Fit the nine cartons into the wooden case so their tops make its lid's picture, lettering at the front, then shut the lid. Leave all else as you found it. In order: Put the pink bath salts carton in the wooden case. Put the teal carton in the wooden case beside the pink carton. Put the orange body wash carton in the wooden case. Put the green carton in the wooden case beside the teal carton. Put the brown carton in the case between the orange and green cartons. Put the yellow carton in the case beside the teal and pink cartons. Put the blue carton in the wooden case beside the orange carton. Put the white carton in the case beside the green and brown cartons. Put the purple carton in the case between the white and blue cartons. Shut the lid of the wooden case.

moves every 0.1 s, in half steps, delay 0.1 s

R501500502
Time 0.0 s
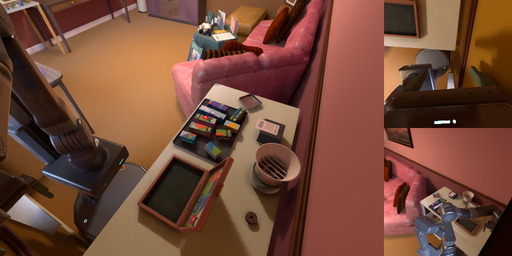C549 R411615279500600500467500406110e382539365

B499503500
B498512500
B495524500
B493535501
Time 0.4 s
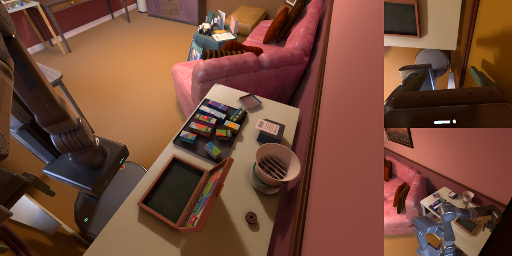C549 R411615282500600500467500406110e383539367

B491545501
B489553501
B488560500
B487564501
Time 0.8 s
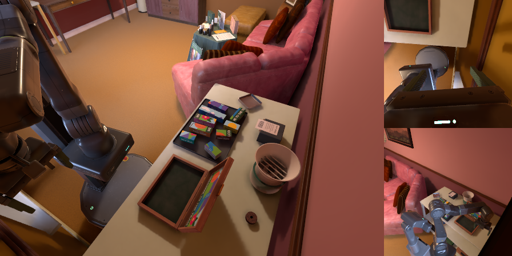C549 R415615303500600500467500405110e385539386

B487565501
B487565501
B488562501
B489558501
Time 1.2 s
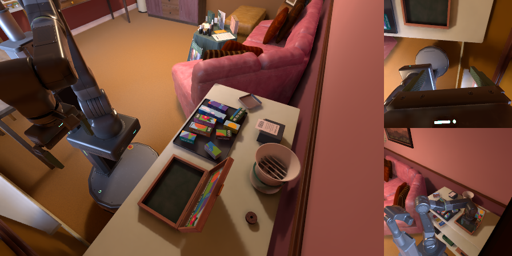C549 R419615331500600500468500405110e389539413

B490551501
B491542500
B493531500
B496520500
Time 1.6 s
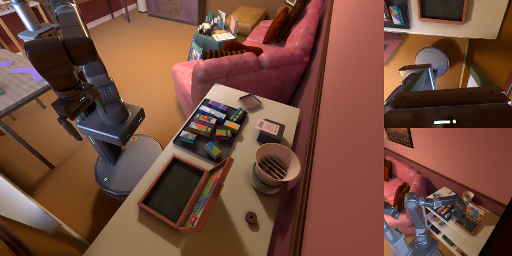C549 R421615350500600500468500405110e392539436

B498509500
hold
hold
hold
